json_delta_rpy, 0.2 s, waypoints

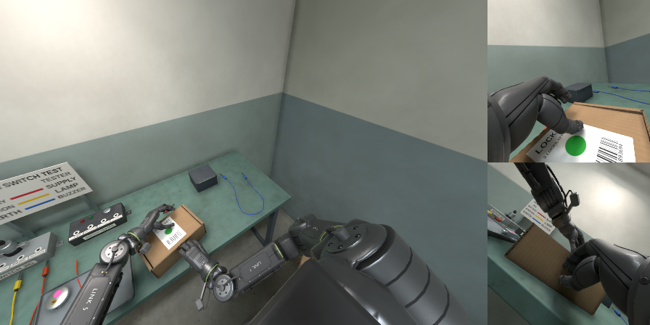R 446 -32 866, 73 23 -64, 63 14 77, 14, tips 13 26 105, 18 53 105, 3 52 105, -10 53 102, -23 55 92. L 579 -47 925, 6 -73 -68, -77 40 -50, 45, tips 13 -12 105, 17 -69 106, 3 -69 105, -11 -70 102, -23 -71 92. Base. Camera 121 -53 1503, 61 -47 -64, -61 -79 0

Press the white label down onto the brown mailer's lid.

{"right": {"position": {"x": 0.3, "y": 0.2, "z": -0.1}, "rotation": {"roll": 0.0, "pitch": 0.1, "yaw": 0.0}, "grip": 0.18, "thumb": {"thumb_x": 0.0, "thumb_y": 0.6, "thumb_z": 0.1}, "middle": {"middle_x": -0.6, "middle_y": 1.2, "middle_z": 0.2}, "ring": {"ring_x": 0.0, "ring_y": 0.1, "ring_z": 0.0}, "little": {"little_x": 0.1, "little_y": 0.1, "little_z": 0.0}}, "left": {"position": {"x": -42.3, "y": -9.1, "z": -0.8}, "rotation": {"roll": -0.2, "pitch": 0.0, "yaw": -0.2}, "grip": 0.62, "thumb": {"thumb_x": -1.2, "thumb_y": 4.3, "thumb_z": -0.5}, "index": {"index_x": 0.0, "index_y": -0.2, "index_z": 0.0}, "middle": {"middle_x": 0.0, "middle_y": -0.1, "middle_z": 0.0}, "ring": {"ring_x": 0.1, "ring_y": 0.2, "ring_z": -0.4}, "little": {"little_x": 0.0, "little_y": -0.1, "little_z": 0.0}}, "base": {"forward": 0.2, "left": 0.0, "turn_left": 0.0}}
